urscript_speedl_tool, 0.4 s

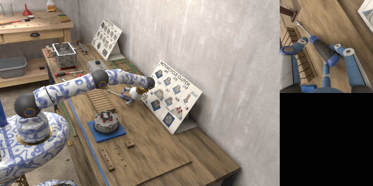R -15 887 1235, -46 80 40, 61 61 -51, 49, tips 0 -62 149, 16 9 148, -14 9 147. Base. Camera 919, 4 56 83, 100 -7 0

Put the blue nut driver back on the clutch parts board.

speedl(in_tool([0.000, 0.000, 0.000, 0.00, 0.00, 0.00]), a=5)
rq_move(134)
set_thumb([0.000, -0.006, 0.001])
set_index([0.017, 0.010, 0.003])
set_middle([-0.017, 0.010, 0.003])
set_base([0.000, 0.000, 0.000])
